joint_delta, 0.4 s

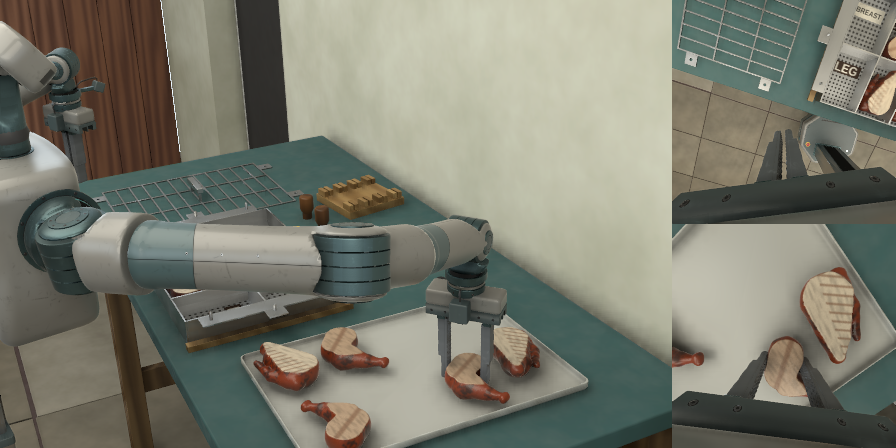R joints 99 55 -115 85 -83 72 -5, 642 -450 27, 0 0 -100, 54 -84 0, 59. L joints 132 103 -104 135 -76 115 55, 291 511 198, 0 0 -100, 32 -95 0, 7. Torso joints 770. Base. Camera -249 -1512 929, 47 78 -40, 84 -54 -5

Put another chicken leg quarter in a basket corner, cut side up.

R543507512514515550501492 L500501501500500501500502 B500500500
